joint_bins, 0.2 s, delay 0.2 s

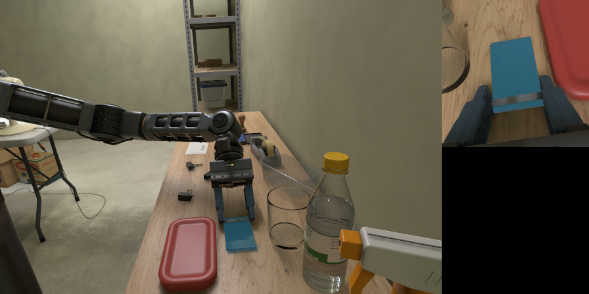R joints 58 63 70 64 78 72 68, 176 -673 19, -75 -3 -66, -3 100 -1, 54. Torso joints 253. Camera -290 -642 361, 93 -2 -36, -4 -100 -5

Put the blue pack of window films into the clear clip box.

120 139 131 135 133 132 116 137 128
